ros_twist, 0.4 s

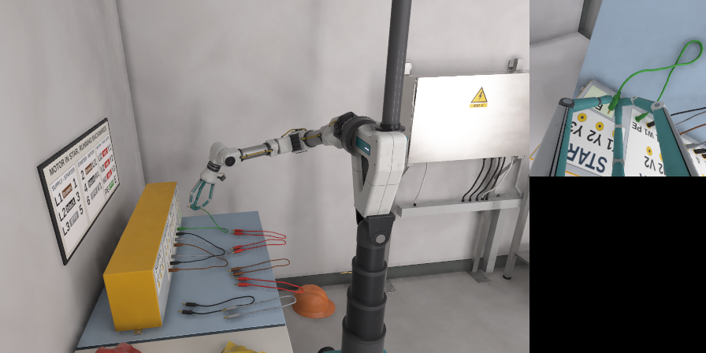R 649 -488 955, 48 4 -88, -7 100 1, 6, tips 0 -17 199, 4 3 198, -4 4 199. Base. Camera 477 1030 1675, -10 -93 -36, -99 11 -3

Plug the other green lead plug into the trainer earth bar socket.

twist: {linear: {x: 0.026, y: -0.018, z: -0.084}, angular: {x: 0.00, y: 0.01, z: -0.06}}
gripper: {position: 0.007}
thumb: {thumb_x: 0.000, thumb_y: 0.000, thumb_z: 0.000}
index: {index_x: 0.000, index_y: 0.000, index_z: 0.000}
middle: {middle_x: 0.000, middle_y: 0.000, middle_z: 0.000}
cmd_vel: {linear: {x: 0.000, y: 0.000}, angular: {z: 0.000}}
